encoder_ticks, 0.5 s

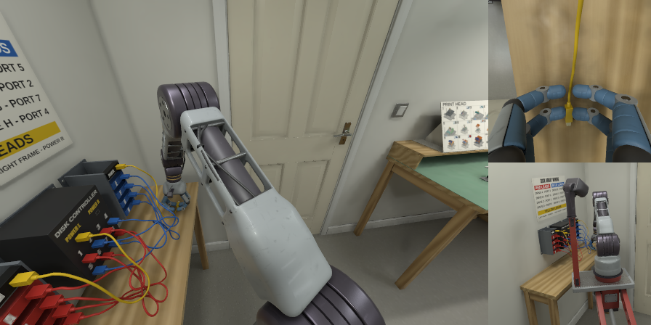R joints 4 53 83 11 49 -70, 911 -5 828, -7 15 -99, 52 85 9, 8, tips 18 -12 131, 18 12 131, -18 11 129, -18 -13 132. Torso joints 419. Base. Camera 277 132 1414, 65 -56 -51, -65 -76 0
2091,2654,2993,2174,2603,1249,8,18,-12,131,18,12,131,-18,11,129,-18,-13,132,419,0,0,2048

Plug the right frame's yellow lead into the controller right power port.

2098,2684,2932,2186,2696,1238,8,18,-12,131,18,12,131,-18,10,131,-18,-8,129,419,0,0,2048
